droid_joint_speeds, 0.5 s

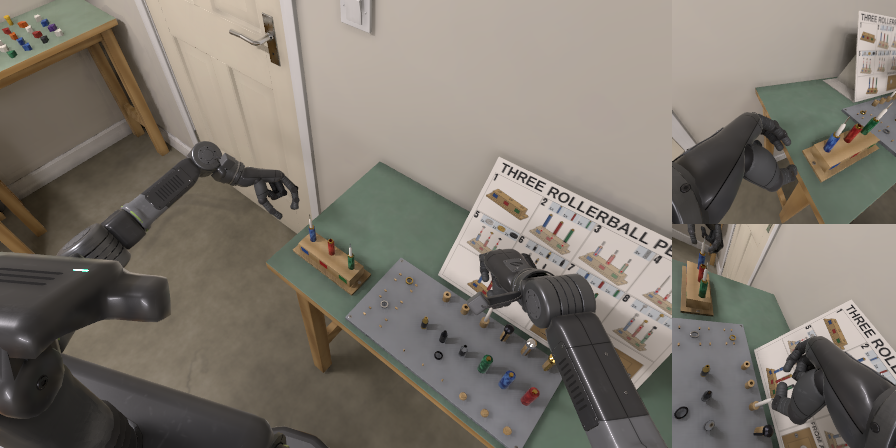R joints 60 85 -56 109 86 -48 1, 475 -385 131, 10 4 -99, 92 38 10, 8, tips 17 31 106, 18 63 108, 7 44 74, -10 40 66, -21 39 59. L joints 67 24 -54 51 104 -65 -11, 614 88 59, -37 -56 -74, -84 54 1, 30, tips 15 -25 124, 23 -69 125, 6 -69 125, -10 -40 66, -21 -39 60. Torso joints 244. Base. Camera 17 -259 868, 57 21 -79, 29 -96 -5

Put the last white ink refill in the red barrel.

[-0.21, 0.00, -0.12, -0.11, 0.02, 0.32, -0.17, 0.91, 0.000, 0.000, 0.000, 0.000, 0.000, 0.000, 0.000, 0.000, 0.000, 0.000, 0.000, 0.000, 0.000, 0.000, 0.000, 0.00, 0.00, 0.00, 0.00, 0.00, 0.00, 0.00, 0.69, 0.000, 0.000, 0.000, 0.000, 0.000, 0.000, 0.000, 0.000, 0.000, 0.000, 0.000, 0.000, 0.000, 0.000, 0.000, 0.000, 0.000, 0.000, 0.000]
